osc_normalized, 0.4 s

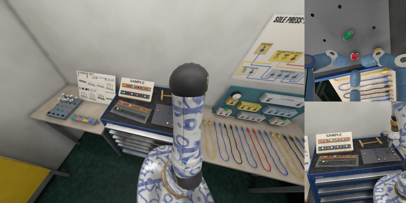R 392 -186 1005, 0 0 -100, 37 -93 0, 22, tips 0 -19 133, 17 10 133, -16 9 132. Base. Camera 18 138 1605, 66 -11 -74, -17 -99 0

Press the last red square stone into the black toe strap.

[-0.005, -0.003, -0.135, 0.000, 0.000, 0.000, 0.69, 0.000, 0.000, 0.000, 0.000, 0.000, 0.000, 0.000, 0.000, 0.000, 0.000, 0.000, 0.000]
